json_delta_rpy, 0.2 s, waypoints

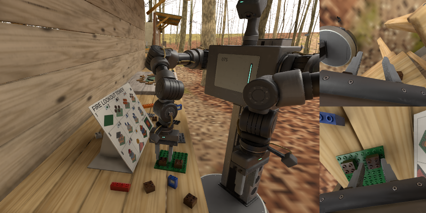R 534 12 798, 0 0 -100, 70 -71 0, 41. L 440 304 843, 1 2 -100, 100 -2 1, 50. Base. Camera 878 508 1237, -51 -79 -34, -84 54 1

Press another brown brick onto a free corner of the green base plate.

{"right": {"position": {"x": -18.0, "y": -22.5, "z": 25.9}, "rotation": {"roll": 0.0, "pitch": 0.1, "yaw": 0.0}}, "left": {"position": {"x": 31.2, "y": -23.4, "z": 3.0}, "rotation": {"roll": 4.1, "pitch": 0.1, "yaw": 4.6}}}
